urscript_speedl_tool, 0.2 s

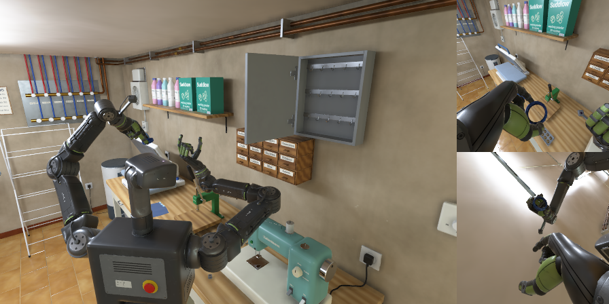R -168 245 1083, 15 -97 18, -93 -20 -31, 46, tips 15 5 124, 15 88 125, 7 44 74, -10 40 66, -21 40 59. L -361 247 1075, 55 81 19, 26 4 -96, 29, tips 15 -17 124, 15 -76 125, 6 -45 63, -10 -43 56, -22 -42 51. Camera 898, 0 27 96, 100 1 0

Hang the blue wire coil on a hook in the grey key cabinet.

speedl(in_tool([0.032, 0.049, -0.133, -0.89, 0.39, -0.04]), a=5) # right
rq_move(132) # right
set_thumb([0.000, 0.000, 0.000]) # right
set_index([0.000, 0.000, 0.000]) # right
set_middle([0.000, 0.000, 0.000]) # right
set_ring([0.000, 0.000, 0.000]) # right
set_little([0.000, 0.000, 0.000]) # right
speedl(in_tool([0.169, 0.064, 0.053, 0.00, 0.00, 0.00]), a=5) # left
rq_move(219) # left
set_thumb([0.000, 0.000, 0.000]) # left
set_index([0.000, 0.000, 0.000]) # left
set_middle([0.000, 0.000, 0.000]) # left
set_ring([0.000, 0.000, 0.000]) # left
set_little([0.000, 0.000, 0.000]) # left
